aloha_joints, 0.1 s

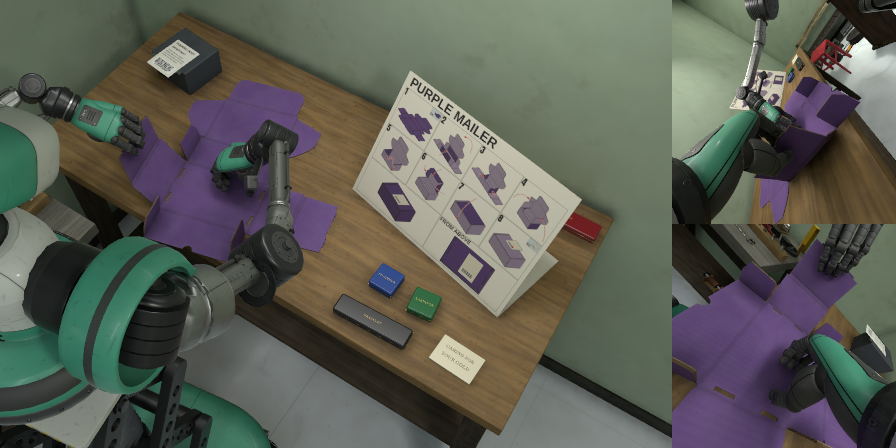R joints 50 12 -53 49 80 -69 -78, 514 -25 818, 0 0 -100, -10 100 0, 43, tips 15 18 124, 21 75 125, 4 76 125, -13 76 122, -28 78 110. L joints 17 48 -23 98 100 -61 -91, 454 177 923, 34 -29 -90, 8 96 -28, 0, tips 16 -42 123, 21 -56 125, 4 -55 124, -13 -53 122, -27 -54 109. Torso joints 347. Base. Camera -241 -602 2103, 50 22 -84, 41 -91 0
[0.290, 0.844, -0.405, 1.710, 1.741, -1.073, -1.582, 0.00, 0.016, -0.042, 0.123, 0.021, -0.056, 0.125, 0.004, -0.055, 0.124, -0.013, -0.053, 0.122, -0.027, -0.054, 0.109, 0.870, 0.208, -0.919, 0.864, 1.394, -1.207, -1.359, 0.44, 0.015, 0.018, 0.124, 0.021, 0.075, 0.125, 0.004, 0.076, 0.125, -0.013, 0.076, 0.122, -0.028, 0.078, 0.110, 0.347, 0.000, 0.000, 0.000]

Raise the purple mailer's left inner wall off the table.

[0.332, 0.817, -0.442, 1.748, 1.686, -1.058, -1.497, 0.00, 0.017, -0.050, 0.120, 0.021, -0.049, 0.123, 0.004, -0.054, 0.124, -0.012, -0.051, 0.121, -0.027, -0.054, 0.109, 0.865, 0.204, -0.920, 0.840, 1.394, -1.201, -1.377, 0.45, 0.015, 0.016, 0.125, 0.021, 0.073, 0.125, 0.004, 0.075, 0.125, -0.013, 0.076, 0.122, -0.028, 0.078, 0.110, 0.347, 0.000, 0.000, 0.000]
